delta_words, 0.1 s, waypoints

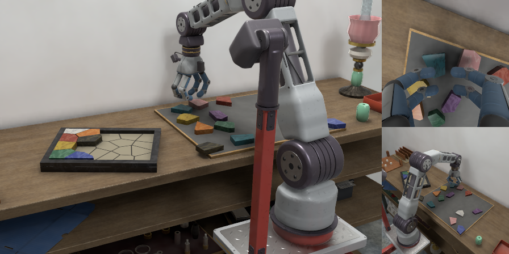R 4 563 1626, 0 100 1, 69 0 72, 26, tips 19 -24 131, 18 17 130, -18 22 130, -18 -21 130. Camera 620, 0 38 93, 100 -1 0

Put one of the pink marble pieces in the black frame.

R right 1 tipaway 0 close 16t500510501i500493501m500492501r500508501
